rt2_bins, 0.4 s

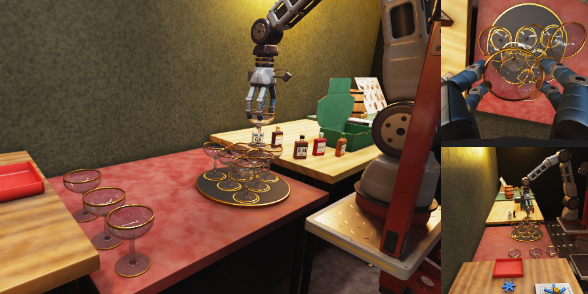R 730 22 254, -1 0 -100, -34 94 0, 76, tips 19 -47 147, 18 45 147, -18 43 146, -18 -47 147. Camera 100 741 412, 72 -63 -28, -65 -76 5

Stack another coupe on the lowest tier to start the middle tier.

0 128 128 123 128 128 128 132 128 128 128 128 128 128 128 128 128 128 128 128
